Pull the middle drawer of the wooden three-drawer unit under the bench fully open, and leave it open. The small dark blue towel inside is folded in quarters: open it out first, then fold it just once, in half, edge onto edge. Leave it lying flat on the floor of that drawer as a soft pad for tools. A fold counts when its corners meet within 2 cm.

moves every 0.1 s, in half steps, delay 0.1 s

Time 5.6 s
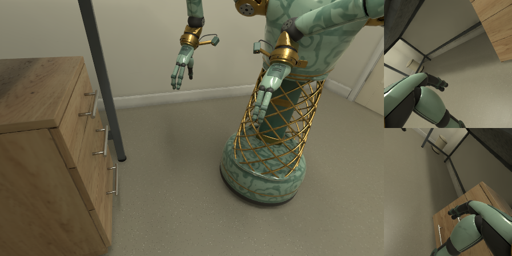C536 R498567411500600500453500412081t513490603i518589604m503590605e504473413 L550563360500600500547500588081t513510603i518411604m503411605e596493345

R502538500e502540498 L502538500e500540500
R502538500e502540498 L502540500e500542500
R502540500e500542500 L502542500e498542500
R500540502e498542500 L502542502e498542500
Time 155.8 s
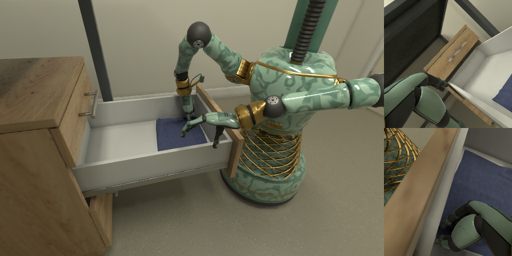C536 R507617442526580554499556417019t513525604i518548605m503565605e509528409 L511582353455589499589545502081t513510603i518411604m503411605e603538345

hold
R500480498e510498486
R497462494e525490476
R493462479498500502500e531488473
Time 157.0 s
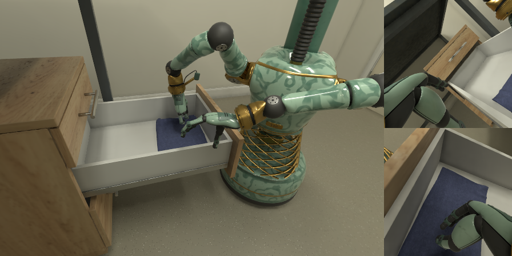C536 R500606420524583550496552415020t513525604i518548605m503567605e523526396 L511582353455589499589545502081t513510603i518411604m503411605e603538345

R499498494498500500500
hold
hold
hold
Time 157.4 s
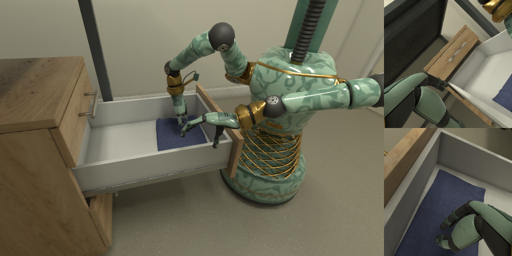C536 R499606418524584549496551414020t513525604i518548605m503567605e524526396 L511582353455589499589545502081t513510603i518411604m503411605e603538345

R495504491493500505500t500494500i500510500m500493500
R487510478483500508500t500486500i500521500m500502500
R484512470477500509500t500486500
R481514464473498512500
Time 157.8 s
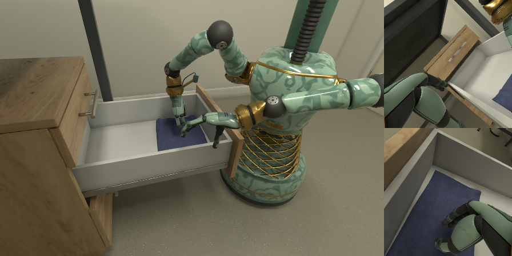C536 R497608414520589542494544410034t512516605i518561605m503565605e523525397 L511582353455589499589545502081t513510603i518411604m503411605e603538345

R478516461472498514500t500496500e477498521
R478518461470500514500e473502522
R479518463470500514500
R479516465472500514500
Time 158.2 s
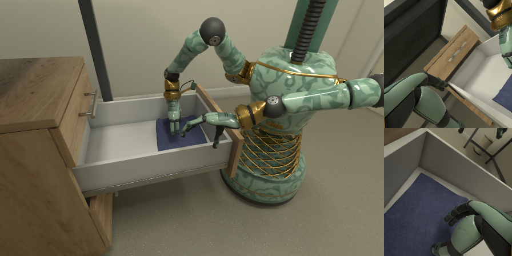C536 R492612405511597521491522403046t512510605i518568605m503569605e518524402 L511582353455589499589545502081t513510603i518411604m503411605e603538345

R481514466475498512500
R484514470477498511500
R487516478481500509500
R490516483485500506500
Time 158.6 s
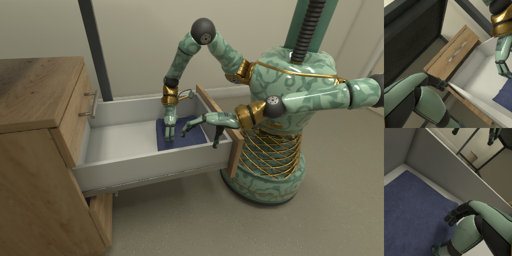C536 R487616397502600503491503400046t512510605i518569605m503569605e512525408 L511582353455589499589545502081t513510603i518411604m503411605e603538345

R495520491
R499524496498500502500
R500520500
R502514500
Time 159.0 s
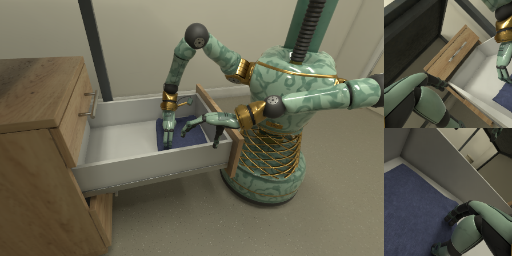C536 R486621395500600498491498400046t512510605i518569605m503569605e507529410 L511582353455589499589545502081t513510603i518411604m503411605e603538345

R502508500
hold
hold
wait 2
R500502500t501500500
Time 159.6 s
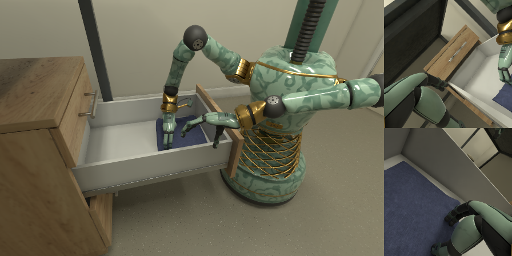C536 R486622395500600499491499400046t512510605i518569605m503569605e506530410 L511582353455589499589545502081t513510603i518411604m503411605e603538345

R493502495498498500500
R484502490
R476502485500496500500t500501500
R471502482500496500500t499502500
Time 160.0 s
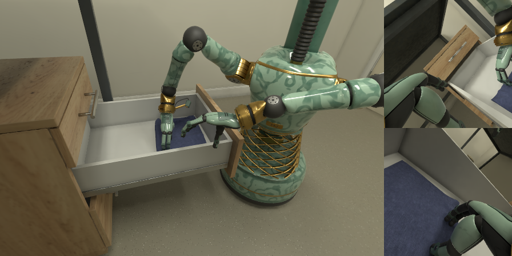C536 R483622394500600498492498400048t514509605i518569605m503569605e506531410 L511582353455589499589545502081t513510603i518411604m503411605e603538345

R471502480498496500500
R471502480498496500500t498502500
R471502482500496502500t498503500
R471502482498496502500
